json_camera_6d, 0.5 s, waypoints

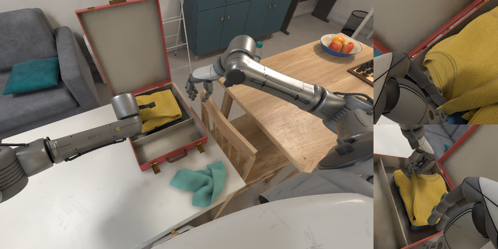R 47 -104 699, -1 59 81, -93 -30 21, 24, tips 15 31 134, 25 71 135, 6 71 135, -11 71 131. L -229 -23 809, 0 59 80, 44 72 -53, 3, tips 17 -40 135, 24 -59 136, 6 -59 136, -11 -57 132. Base. Head -24 53. Camera 683, 0 -60 -80
{"right": {"position": [0.047, -0.104, 0.699], "rotation": [-0.366, 0.748, -0.553, -0.931, -0.300, 0.210], "gripper": 0.024, "thumb": [0.015, 0.031, 0.134], "index": [0.025, 0.071, 0.135], "middle": [0.006, 0.071, 0.135], "ring": [-0.011, 0.071, 0.131]}, "left": {"position": [-0.229, -0.023, 0.809], "rotation": [0.898, -0.355, 0.259, 0.440, 0.722, -0.535], "gripper": 0.003, "thumb": [0.017, -0.040, 0.135], "index": [0.024, -0.059, 0.136], "middle": [0.006, -0.059, 0.136], "ring": [-0.011, -0.057, 0.132]}, "base": [0.000, 0.000, 0.000], "head": [-0.425, 0.930]}

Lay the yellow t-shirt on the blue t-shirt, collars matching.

{"right": {"position": [0.046, -0.103, 0.699], "rotation": [-0.366, 0.748, -0.553, -0.931, -0.299, 0.210], "gripper": 0.024, "thumb": [0.016, 0.031, 0.134], "index": [0.025, 0.071, 0.135], "middle": [0.006, 0.071, 0.135], "ring": [-0.011, 0.071, 0.131]}, "left": {"position": [-0.230, -0.025, 0.811], "rotation": [0.899, -0.356, 0.255, 0.438, 0.724, -0.532], "gripper": 0.000, "thumb": [0.019, -0.059, 0.130], "index": [0.023, -0.047, 0.133], "middle": [0.006, -0.049, 0.134], "ring": [-0.011, -0.052, 0.132]}, "base": [0.000, 0.000, 0.000], "head": [-0.425, 0.930]}
